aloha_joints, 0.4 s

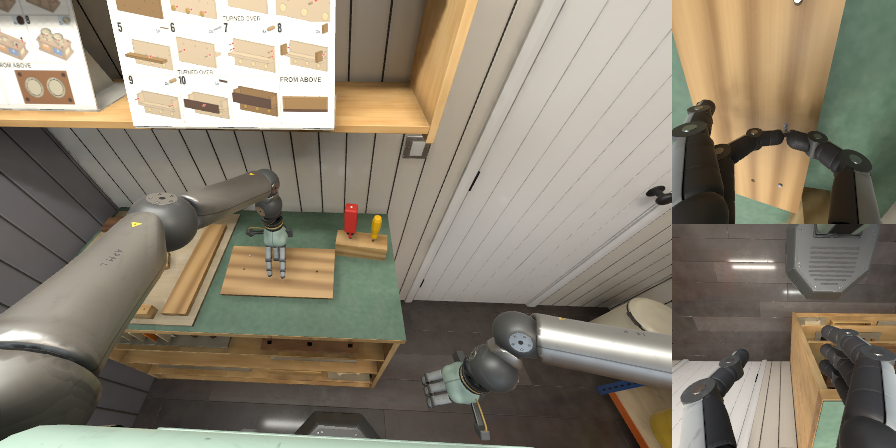R joints 51 66 -99 129 -61 -39 48, 257 -278 902, -1 0 -100, -9 100 1, 83, tips 0 -51 146, 23 50 147, 0 50 147, -23 50 147. L joints 76 16 -105 42 -69 5 -62, 643 218 925, -4 0 -100, 100 -1 -4, 2, tips 0 12 129, 23 -82 143, 0 -8 131, -23 -90 139. Torso joints 915. Base. Head 2 47. Camera 135 2 1641, 68 3 -73, 4 -100 0
[1.332, 0.283, -1.826, 0.741, -1.212, 0.091, -1.080, 0.02, 0.000, 0.012, 0.129, 0.023, -0.082, 0.143, 0.000, -0.008, 0.131, -0.023, -0.090, 0.139, 0.894, 1.160, -1.727, 2.255, -1.064, -0.676, 0.842, 0.66, 0.000, -0.051, 0.146, 0.023, 0.050, 0.147, 0.000, 0.050, 0.147, -0.023, 0.050, 0.147, 0.915, 0.000, 0.000, 0.000, 0.040, 0.820]

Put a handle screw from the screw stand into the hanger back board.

[1.328, 0.287, -1.825, 0.748, -1.209, 0.087, -1.077, 0.00, 0.000, 0.010, 0.128, 0.023, -0.083, 0.142, 0.000, -0.002, 0.127, -0.023, -0.092, 0.138, 0.894, 1.161, -1.727, 2.256, -1.064, -0.676, 0.842, 0.66, 0.000, -0.051, 0.145, 0.023, 0.050, 0.147, 0.000, 0.050, 0.147, -0.023, 0.050, 0.147, 0.915, 0.000, 0.000, 0.000, 0.038, 0.820]
